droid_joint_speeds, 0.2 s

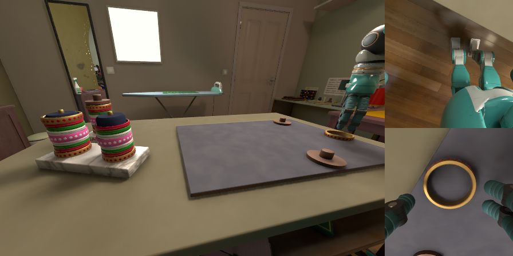R joints 72 126 -98 86 -54 57 40, 235 -704 64, 2 0 -100, -24 97 -1, 72, tips 0 -45 146, 12 44 147, -12 44 147. L joints 105 68 -37 124 -57 115 0, 328 179 304, 0 0 -100, 0 -100 0, 126, tips 0 75 145, 12 -74 147, -12 -74 147. Torso joints 435. Base. Head -34 20. Camera 181 -52 193, 78 -53 -34, -56 -83 0

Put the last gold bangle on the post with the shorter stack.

[-0.04, -0.09, -0.09, 0.00, 0.04, -0.15, -0.01, 0.43, 0.000, 0.000, 0.000, 0.000, 0.000, 0.000, 0.000, 0.000, 0.000, 0.00, 0.00, 0.00, 0.00, 0.00, 0.00, 0.00, 0.00, 0.000, 0.000, 0.000, 0.000, 0.000, 0.000, 0.000, 0.000, 0.000, 0.000, 0.000, 0.000, 0.00, 0.00, 0.00]
